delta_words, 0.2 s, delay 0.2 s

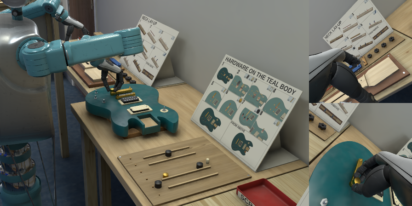R -170 667 1616, -1 100 1, 96 1 27, 12, tips 14 32 124, 24 59 125, 6 59 125. L -365 564 1928, 0 100 0, -85 0 -53, 96, tips 15 12 123, 21 -106 124, 4 -106 125. Base. Camera 1612, 1 41 91, 100 -1 0

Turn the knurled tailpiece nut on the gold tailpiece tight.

R down 1 tipnear 1 ccw 33 open 10t501495500i500506500m500507500 L right 0
